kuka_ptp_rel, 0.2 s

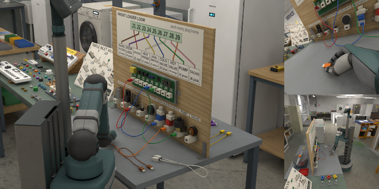R joints -94 61 100 -48 71, -24 676 17, -61 62 -49, 71 70 0, 5, tips 15 31 124, 16 58 126, 6 44 66. Torso joints 668. Base. Camera 456 -1381 995, -12 94 -33, 99 13 -1

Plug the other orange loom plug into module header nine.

PTP_REL {A1 0.12, A2 -4.40, A3 3.58, A4 0.60, A5 -0.02}
GRIP(0.0)
SET_thumb({thumb_x 0.5, thumb_y 1.5, thumb_z -0.5})
SET_index({index_x 0.4, index_y -1.0, index_z -0.5})
SET_middle({middle_x 0.1, middle_y 0.2, middle_z -2.4})
